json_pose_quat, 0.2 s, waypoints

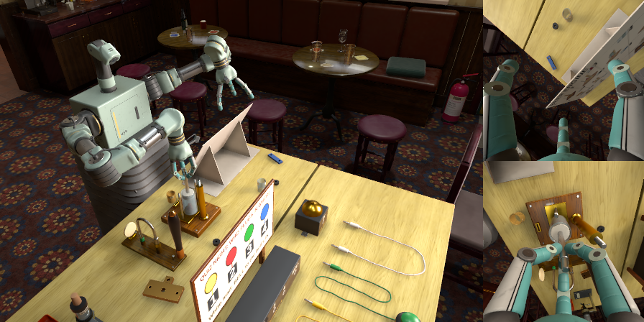R 476 -107 226, 9 0 -100, 75 -65 7, 7, tips 0 -11 146, 9 5 146, -12 7 146. L 463 301 363, 32 6 -94, -38 -91 -19, 142, tips 0 82 147, 71 -41 147, -71 -41 147. Base. Camera 1232 -928 1085, -42 69 -59, 87 50 -3
{"right": {"position": [0.476, -0.107, 0.226], "rotation": [0.021, 0.908, 0.416, 0.042], "gripper": 0.007, "thumb": [0.000, -0.011, 0.146], "index": [0.009, 0.005, 0.146], "middle": [-0.012, 0.007, 0.146]}, "left": {"position": [0.463, 0.301, 0.363], "rotation": [0.065, -0.964, 0.208, -0.153], "gripper": 0.142, "thumb": [0.000, 0.082, 0.147], "index": [0.071, -0.041, 0.147], "middle": [-0.071, -0.041, 0.147]}, "base": [0.000, 0.000, 0.000]}

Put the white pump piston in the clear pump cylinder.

{"right": {"position": [0.476, -0.108, 0.200], "rotation": [0.021, 0.908, 0.416, 0.040], "gripper": 0.011, "thumb": [0.000, 0.009, 0.134], "index": [-0.016, -0.009, 0.127], "middle": [0.011, -0.008, 0.129]}}
